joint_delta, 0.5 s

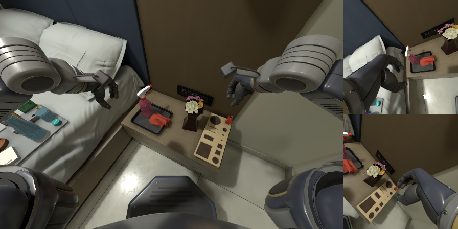R joints 63 95 -61 126 76 -98 68, 403 -215 429, 0 0 -100, 99 -15 0, 22, tips 15 28 124, 23 65 125, 6 65 125, -10 41 66, -21 39 60. L joints 68 91 -60 126 80 -90 51, 402 214 427, 0 0 -100, -100 9 0, 36, tips 15 -21 124, 24 -72 125, 6 -72 126, -10 -41 66, -21 -39 59. Torso joints 258. Base. Head 0 54. Camera 106 -1 757, 58 0 -82, 0 -100 0

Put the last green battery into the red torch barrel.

R501500502502501499501500t500500500m500500500r500500500l500500500 L501501502502501499501501t500500500i500500500m500500500r500500500l500500500 B504629673
